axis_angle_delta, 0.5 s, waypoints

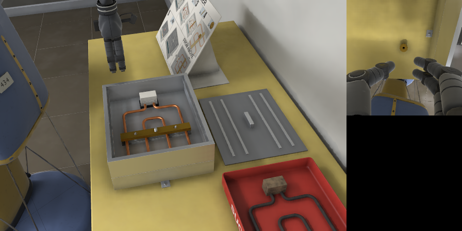R 473 107 948, 1 -1 -100, 29 -96 2, 40, tips 0 -32 177, 15 30 178, -15 30 178. Camera 795 -886 1580, -11 75 -65, 99 10 -5

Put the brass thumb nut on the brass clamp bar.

position: -0.2 0.2 -2.7; rotation: 0.95 0.30 -0.05 0.5; thumb: 0.0 0.1 0.0; index: 0.0 0.0 0.0; middle: 0.0 -0.1 0.0
